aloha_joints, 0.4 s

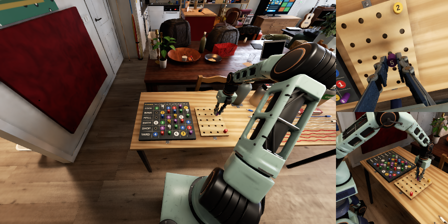R joints 33 48 25 89 -25 49 -7, 563 -154 908, 0 -1 -100, 15 -99 1, 21. Torso joints 403. Base. Camera -4 144 1535, 64 8 -77, 12 -99 0
[0.576, 0.838, 0.439, 1.552, -0.441, 0.851, -0.118, 0.15, 0.403, 0.000, 0.000, 0.000]

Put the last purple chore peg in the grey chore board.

[0.398, 0.799, 0.428, 1.616, -0.422, 0.825, 0.060, 0.09, 0.403, 0.000, 0.000, 0.000]
